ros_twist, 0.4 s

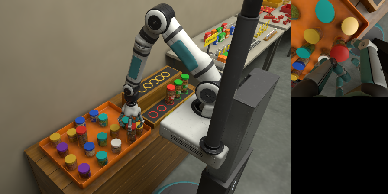R 447 84 154, 0 0 -100, -95 31 0, 63, tips 0 28 100, 43 -15 147, 27 36 146, -26 36 146, -43 -14 147. Base. Camera -260 839 1141, 50 -62 -61, -76 -65 4

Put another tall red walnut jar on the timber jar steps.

twist: {linear: {x: -0.002, y: -0.003, z: -0.061}, angular: {x: 0.00, y: 0.00, z: 0.00}}
gripper: {position: 0.063}
thumb: {thumb_x: 0.000, thumb_y: 0.000, thumb_z: 0.000}
index: {index_x: 0.000, index_y: 0.000, index_z: 0.000}
middle: {middle_x: 0.000, middle_y: 0.000, middle_z: 0.000}
ring: {ring_x: 0.000, ring_y: 0.000, ring_z: 0.000}
little: {little_x: 0.000, little_y: 0.000, little_z: 0.000}
cmd_vel: {linear: {x: 0.000, y: 0.000}, angular: {z: 0.000}}
